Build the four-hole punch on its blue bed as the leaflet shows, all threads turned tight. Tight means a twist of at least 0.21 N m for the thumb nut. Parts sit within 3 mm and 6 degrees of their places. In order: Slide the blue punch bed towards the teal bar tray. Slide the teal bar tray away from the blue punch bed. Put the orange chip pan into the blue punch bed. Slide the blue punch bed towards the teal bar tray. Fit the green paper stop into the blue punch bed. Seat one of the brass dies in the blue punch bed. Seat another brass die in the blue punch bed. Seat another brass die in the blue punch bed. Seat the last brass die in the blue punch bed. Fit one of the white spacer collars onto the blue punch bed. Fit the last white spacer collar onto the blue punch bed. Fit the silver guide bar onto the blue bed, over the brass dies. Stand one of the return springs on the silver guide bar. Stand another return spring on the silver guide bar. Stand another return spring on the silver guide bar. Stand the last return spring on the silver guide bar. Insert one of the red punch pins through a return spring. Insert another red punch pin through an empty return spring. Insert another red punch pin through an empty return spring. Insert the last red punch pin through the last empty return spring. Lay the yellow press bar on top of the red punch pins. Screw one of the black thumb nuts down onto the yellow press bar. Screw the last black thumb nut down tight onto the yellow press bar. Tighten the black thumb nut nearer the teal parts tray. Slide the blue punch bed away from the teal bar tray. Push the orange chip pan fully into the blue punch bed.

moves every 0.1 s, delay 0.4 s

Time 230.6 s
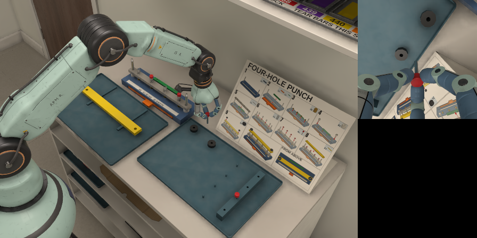C547 R528748496514599503568488573010t500486646i511506645m489507646e459641451

R468495541
R468495541
R469496541
R470496541
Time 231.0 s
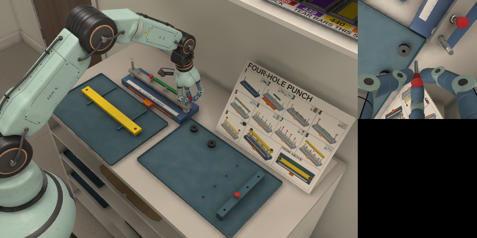C547 R514746513514599503568488572010t500486646i511506645m489507646e451640459

R472497541501500500500
R476501537
R485508523
R494513510
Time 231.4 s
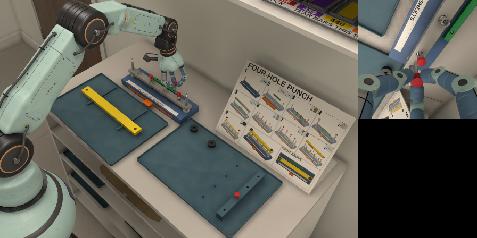C547 R501744529514599503568489572010t500487646i511506646m488506646e446641466

R498509504
hold
hold
hold
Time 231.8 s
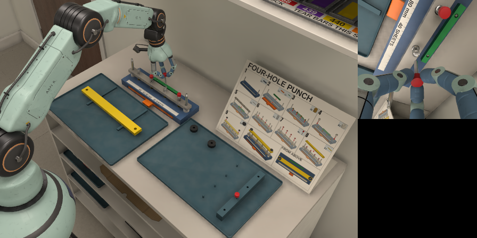C547 R492747542514599503568488572010t500487646i511506646m488506646e441648474

R502503499500500503500
R502506499500500505500
R501510499500500504500
R500514500
R500515500
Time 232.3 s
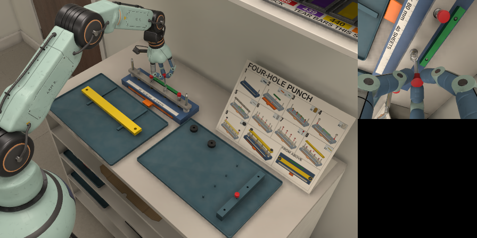C547 R492748543514599503568488572010t500487646i511506646m488506646e441648474

R500514500
R500509500
R500503500
hold
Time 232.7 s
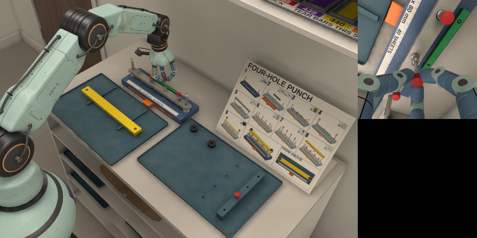C547 R492753542508600503569492572010t500487646i511506646m488506646e444653475

hold
R500500500
R500502500
R500505500
